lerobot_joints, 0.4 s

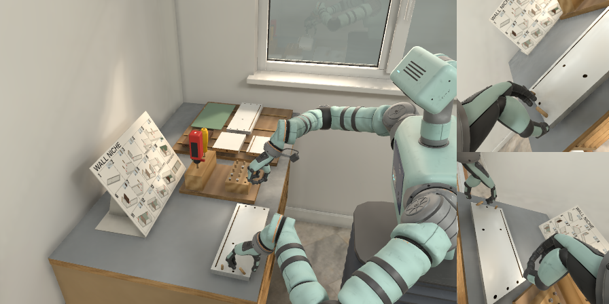R joints 64 49 -49 114 79 -90 69, 503 -84 154, -1 1 -100, 87 49 0, 0, tips 15 33 90, 16 44 91, 5 37 57. L joints 50 57 -56 119 57 -90 98, 489 183 51, 0 0 -100, -100 0 0, 45, tips 13 -13 104, 20 -71 105, 5 -69 105. Torso joints 236. Base. Camera 329 927 912, 22 -82 -52, -97 -25 -2
{"right_j1.pos": 64.0, "right_j2.pos": 48.9, "right_j3.pos": -48.9, "right_j4.pos": 114.3, "right_j5.pos": 78.9, "right_j6.pos": -90.0, "right_j7.pos": 68.9, "right_grip.pos": 0, "right_thumb_x.pos": 15.2, "right_thumb_y.pos": 33.4, "right_thumb_z.pos": 89.8, "right_index_x.pos": 15.9, "right_index_y.pos": 43.6, "right_index_z.pos": 91.3, "right_middle_x.pos": 5.5, "right_middle_y.pos": 37.0, "right_middle_z.pos": 56.6, "left_j1.pos": 50.1, "left_j2.pos": 57.1, "left_j3.pos": -55.9, "left_j4.pos": 118.6, "left_j5.pos": 57.4, "left_j6.pos": -90.4, "left_j7.pos": 98.2, "left_grip.pos": 56, "left_thumb_x.pos": 12.8, "left_thumb_y.pos": -12.7, "left_thumb_z.pos": 104.2, "left_index_x.pos": 19.7, "left_index_y.pos": -71.0, "left_index_z.pos": 105.3, "left_middle_x.pos": 5.4, "left_middle_y.pos": -69.3, "left_middle_z.pos": 105.2, "t1.pos": 236.4, "forward.pos": 0.0, "left.pos": 0.0, "turn_left.pos": 0.0}

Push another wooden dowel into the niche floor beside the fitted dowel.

{"right_j1.pos": 64.0, "right_j2.pos": 48.9, "right_j3.pos": -48.9, "right_j4.pos": 114.3, "right_j5.pos": 78.9, "right_j6.pos": -90.0, "right_j7.pos": 68.9, "right_grip.pos": 0, "right_thumb_x.pos": 15.3, "right_thumb_y.pos": 35.0, "right_thumb_z.pos": 88.7, "right_index_x.pos": 16.1, "right_index_y.pos": 42.1, "right_index_z.pos": 90.0, "right_middle_x.pos": 5.5, "right_middle_y.pos": 37.1, "right_middle_z.pos": 56.8, "left_j1.pos": 49.5, "left_j2.pos": 56.5, "left_j3.pos": -56.3, "left_j4.pos": 118.0, "left_j5.pos": 56.0, "left_j6.pos": -89.6, "left_j7.pos": 98.0, "left_grip.pos": 59, "left_thumb_x.pos": 12.9, "left_thumb_y.pos": -9.5, "left_thumb_z.pos": 104.2, "left_index_x.pos": 19.9, "left_index_y.pos": -69.8, "left_index_z.pos": 105.3, "left_middle_x.pos": 5.4, "left_middle_y.pos": -68.6, "left_middle_z.pos": 105.1, "t1.pos": 236.4, "forward.pos": 0.0, "left.pos": 0.2, "turn_left.pos": 0.0}
